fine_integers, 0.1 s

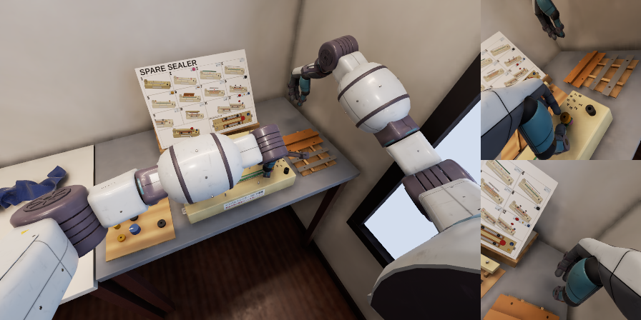R 762 -551 999, 1 0 -100, 99 -11 1, 21, tips 21 37 154, 33 79 154, 9 79 155. L 575 -315 896, 0 0 -100, -91 42 0, 12, tips 24 -35 133, 26 -80 135, 9 -55 93. Base. Head -24 48. Camera 154 -29 1497, 61 -27 -75, -41 -91 0
76246,-55075,99934,23317,20973,32,2112,2115,3730,15360,3309,7862,15444,870,7904,15464,57489,-31484,89612,16873,-26465,-5,1171,2387,-3548,13323,2592,-8040,13534,883,-5478,9276,0,0,0,-4189,8454

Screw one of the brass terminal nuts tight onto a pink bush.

76212,-55321,99751,23337,20984,41,2114,2090,3663,15362,3332,7848,15445,865,7879,15468,57169,-31750,89527,16866,-26478,-71,1045,2372,-3598,13310,2580,-8069,13454,883,-5478,9220,20,1,1,-4186,8455
